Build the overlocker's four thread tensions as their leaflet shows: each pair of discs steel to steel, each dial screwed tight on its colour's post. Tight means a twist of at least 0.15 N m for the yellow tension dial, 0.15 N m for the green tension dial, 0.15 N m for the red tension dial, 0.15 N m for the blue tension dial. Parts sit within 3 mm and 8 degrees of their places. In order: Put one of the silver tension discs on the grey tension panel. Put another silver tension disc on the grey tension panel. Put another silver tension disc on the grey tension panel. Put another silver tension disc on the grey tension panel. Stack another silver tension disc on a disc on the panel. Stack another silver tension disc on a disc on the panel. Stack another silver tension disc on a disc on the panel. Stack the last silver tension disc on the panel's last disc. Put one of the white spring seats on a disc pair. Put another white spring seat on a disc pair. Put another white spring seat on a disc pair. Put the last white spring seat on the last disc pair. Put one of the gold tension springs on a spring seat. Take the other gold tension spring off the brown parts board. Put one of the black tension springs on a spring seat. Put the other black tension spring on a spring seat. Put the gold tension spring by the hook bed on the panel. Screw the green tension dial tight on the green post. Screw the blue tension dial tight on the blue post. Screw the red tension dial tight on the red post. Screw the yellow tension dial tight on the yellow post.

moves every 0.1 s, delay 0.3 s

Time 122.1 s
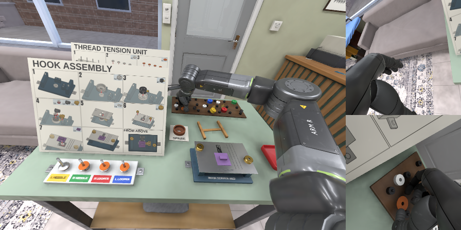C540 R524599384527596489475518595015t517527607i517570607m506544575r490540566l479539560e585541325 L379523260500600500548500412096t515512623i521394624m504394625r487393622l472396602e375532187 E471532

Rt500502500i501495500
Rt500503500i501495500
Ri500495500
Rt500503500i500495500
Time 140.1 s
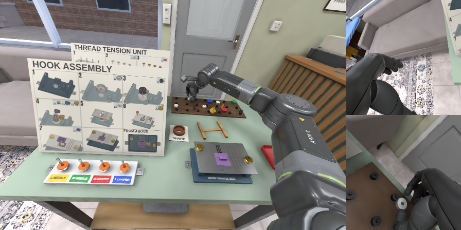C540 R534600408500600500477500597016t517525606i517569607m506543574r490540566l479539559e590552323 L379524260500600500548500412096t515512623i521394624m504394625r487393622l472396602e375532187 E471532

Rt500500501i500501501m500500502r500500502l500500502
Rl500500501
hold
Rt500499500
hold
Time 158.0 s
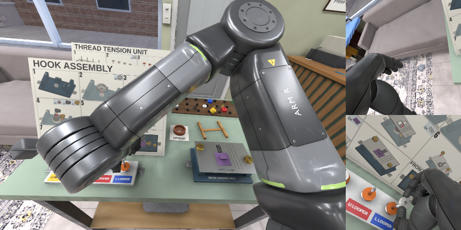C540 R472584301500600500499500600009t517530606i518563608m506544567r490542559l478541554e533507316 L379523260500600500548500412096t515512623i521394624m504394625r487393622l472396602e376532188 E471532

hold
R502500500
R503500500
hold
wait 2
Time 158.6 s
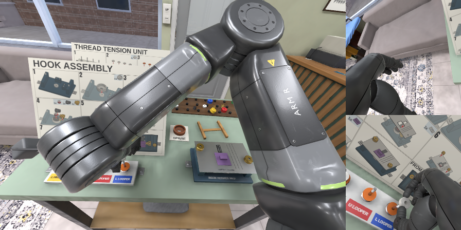C540 R472584301500600500499500600008t517530606i518563608m506543568r490541560l479540555e533508316 L379523260500600500548500412096t515512623i521394624m504394625r487393622l472396602e376532188 E471532

R501500499
R500501499
R501503499
R501503499
R501503499
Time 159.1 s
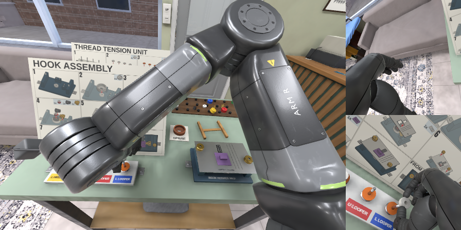C540 R472585300500600500499500600008t517530606i518563608m506543568r490541560l479540555e533508317 L379523260500600500548500412096t515512623i521394624m504394625r487393622l472396602e376532188 E471532

R501502500
R502502500
R502504500
R501508499
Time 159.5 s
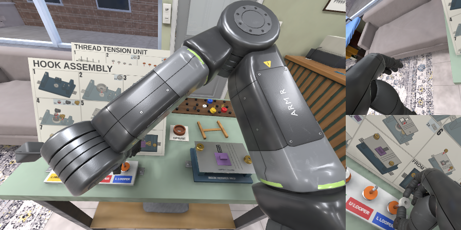C540 R472586300500600500499500600008t517530606i518563608m506543568r490541560l479540555e532508317 L379523260500600500548500412096t515512623i521394624m504394625r487393622l472396602e376532188 E471532

R501513499
R501514500
R501513500
R502509499
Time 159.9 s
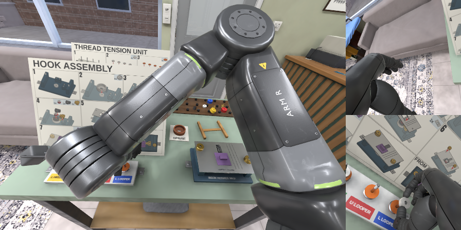C540 R472589300500600500499500600008t517530606i518563608m506543568r490541560l479540555e531510317 L379523260500600500548500412096t515512623i521394624m504394625r487393622l472396602e376532188 E471532

R501506499
hold
hold
hold
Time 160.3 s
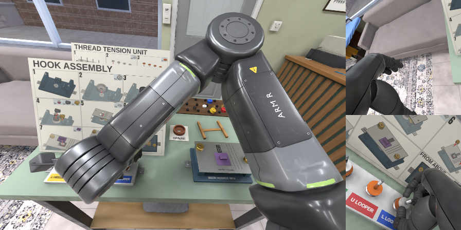C540 R472594300500600500499500600008t518530606i518563608m506543567r490541560l479540555e529513318 L379523260500600500548500412096t515512623i521394624m504394625r487393622l472396602e375532188 E471532

hold
R501498500t500501500i500499500
Rt500499500i500501500
R501496500t500498500
R501492499t500497500i500502500
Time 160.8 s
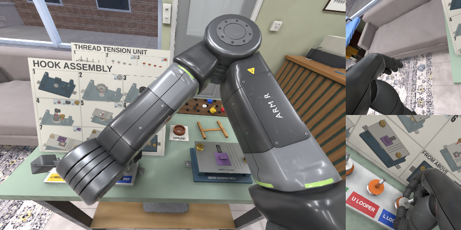C540 R472595300500600500499500600008t518530606i518563608m506543567r490541560l479540555e529513318 L379523260500600500548500412096t515512623i521394624m504394625r487393622l472396602e376532188 E471532

R501487500t500497500i500503499
R505478501t499497500i499504500e512486495
R512471503m500500502r500500502l500500502
R526467506m500500504
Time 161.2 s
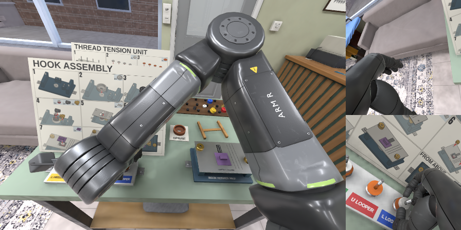C540 R472593300500600500499500600011t518528607i518565608m506543568r490541560l479540555e529512318 L379523260500600500548500412096t515512623i521394624m504394625r487393622l472396602e376532188 E471532

R539467510i500501500m500500505
R548466513500501500500m500500504r500500502l500500502
R550466515
R551467519500501499500r500500502l500500502e571503492
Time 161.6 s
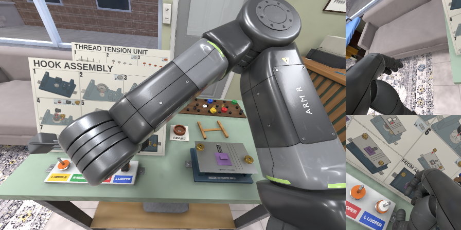C540 R480580302500600500499500600015t517525606i517568608m506543570r490541562l479540556e540506317 L379523260500600500548500412096t515512623i521394624m504394625r487393622l472396602e376532188 E471532

R550470523500501499500m500500501r499500502e570511489
R548477531e567522490
R546485539500501499500l500499501e561531491
R542495546r500499501e552537492
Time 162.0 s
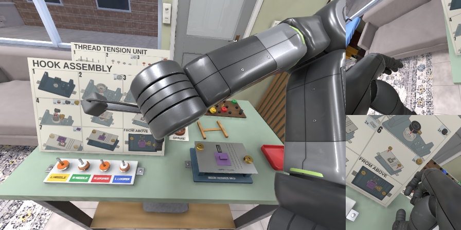C540 R500566310499600500500500600016t517525606i517569608m506543573r490541564l479540558e569505315 L379523260500600500548500412096t515512623i521394624m504394625r487393622l472396602e375532188 E471532

R537504549500501500500e541538492
R533510552501501500500e533535492
R530514553501502500500
R528518553
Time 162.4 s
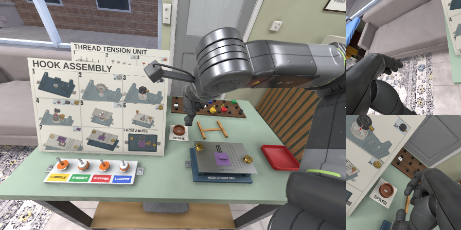C540 R520562330499600499501501600016t517525606i517569608m506543574r490540566l478539559e599522310 L379523260500600500548500412096t515512623i521394624m504394625r487393622l472396602e375532188 E471532

R527521553
R526522553501501499500
R525523552
R525525552502501500500
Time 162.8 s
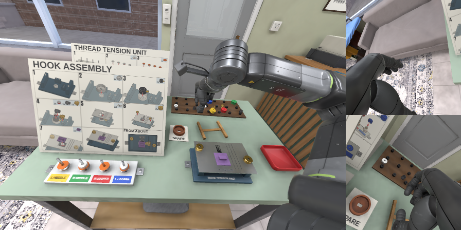C540 R533570352499600499503501600016t517525606i517569608m506543574r490540566l478539559e608535308 L379524260500600500548500412096t515512623i521394624m504394625r487393622l472396602e375532187 E471532

R524526551
R523526549501501500500e496503504
R520525545501501500500
R517521537502502500500
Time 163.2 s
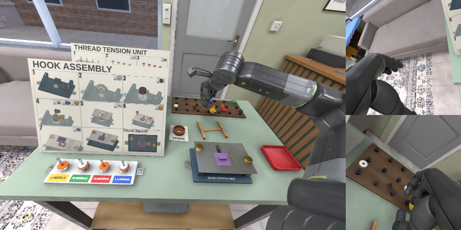C540 R544581374500600499504501600016t517525606i517569608m506543574r490540566l478539559e610540307 L379524260500600500548500412096t515512623i521394624m504394625r487393622l472396602e375532187 E471532

R513519528
R507515517
R503513508
R500507502
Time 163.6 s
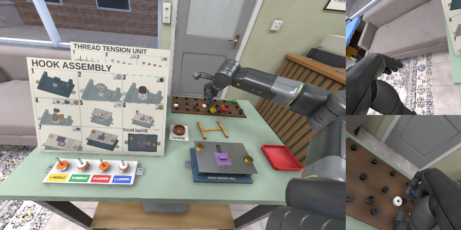C540 R552589389500600499506501600016t517525606i517569608m506543574r490540566l478539559e608540309 L379523260500600500548500412096t515512623i521394624m504394625r487393622l472396602e375532187 E471532

hold
R499498499500501500500
hold
R500499499
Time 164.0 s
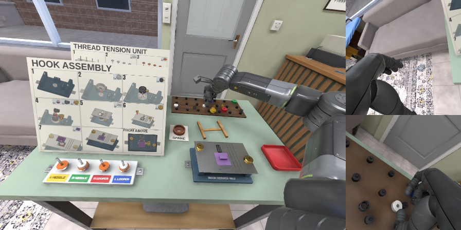C540 R553594393500600500506500600016t517525606i517569608m506543574r490540566l478539559e607541310 L379523260500600500548500412096t515512623i521394624m504394625r487393622l472396602e375532187 E471532

hold
hold
hold
R499498498
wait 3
